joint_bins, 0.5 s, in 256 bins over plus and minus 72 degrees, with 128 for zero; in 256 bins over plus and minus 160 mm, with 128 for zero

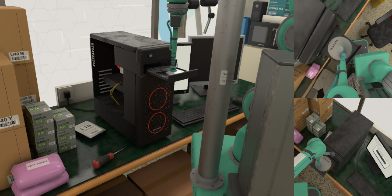R joints -50 -13 10 110 -25 86 25, 294 280 378, 0 0 -100, 0 -100 0, 40. Torso joints 531. Camera -611 262 646, 91 11 -39, 13 -99 2

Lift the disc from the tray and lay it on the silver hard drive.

128 128 131 131 130 122 130 255 128
